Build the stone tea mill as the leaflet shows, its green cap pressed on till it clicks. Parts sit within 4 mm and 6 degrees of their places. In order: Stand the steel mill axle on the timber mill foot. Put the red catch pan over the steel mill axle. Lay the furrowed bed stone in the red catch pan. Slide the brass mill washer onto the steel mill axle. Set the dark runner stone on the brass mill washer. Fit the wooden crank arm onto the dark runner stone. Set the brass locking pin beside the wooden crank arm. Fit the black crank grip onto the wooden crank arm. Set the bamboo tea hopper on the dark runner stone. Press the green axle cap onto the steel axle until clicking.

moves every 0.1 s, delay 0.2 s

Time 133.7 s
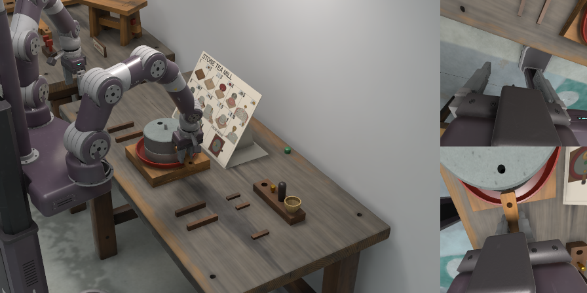C533 R469821725487597522585500552023e448710683 L370787788500600500562500421094e357679742

R499497500494500496500
R499496500493500495500
R499496500492500496500
R499495500492501496500
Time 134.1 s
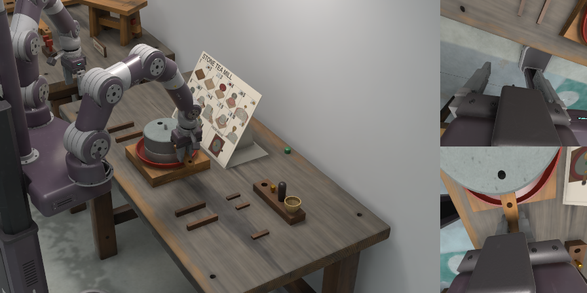C533 R469821725490598517585500552023e447709685 L370787788500600500562500421094e357679742

R499495500493500495500
R498495500493500495500
R497496501495500497500
R497497503
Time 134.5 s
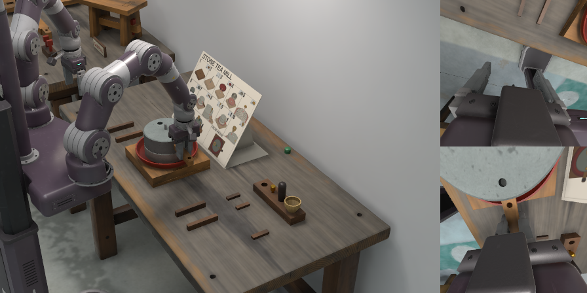C533 R469819726497600505586500552023e444707688 L370787788500600500562500421094e357679742

R497498504
R497498503
R496498504
R496499504
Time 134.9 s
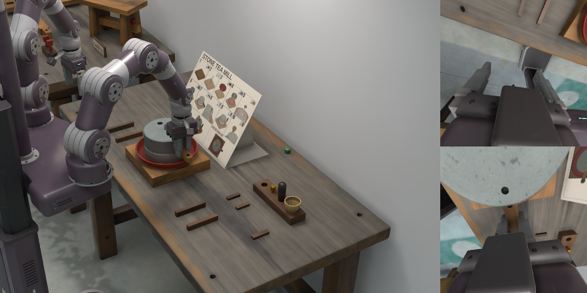C533 R467818727500600501586500552023e442707690 L370787788500600500562500421094e357679742

R496499504
R496498504
R496498504500501500500
R496499504
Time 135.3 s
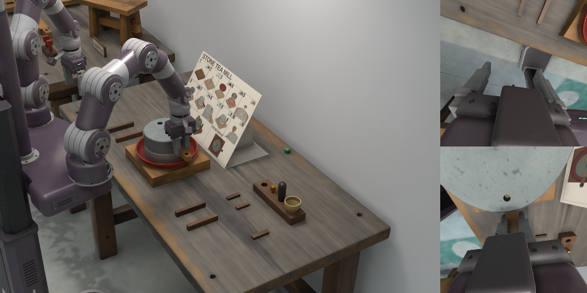C533 R466818729500600501586500552023e441708691 L370787788500600500562500421094e356679742

R496499504
R496498503
R496498503
R496499504
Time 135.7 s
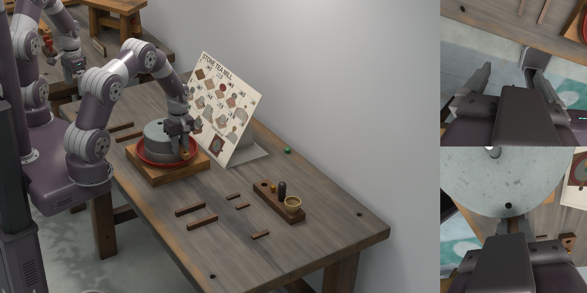C533 R465818731500600500586500551023e441708693 L370787788500600500562500421094e356679742

R497499503
hold
hold
R499499500500500500500
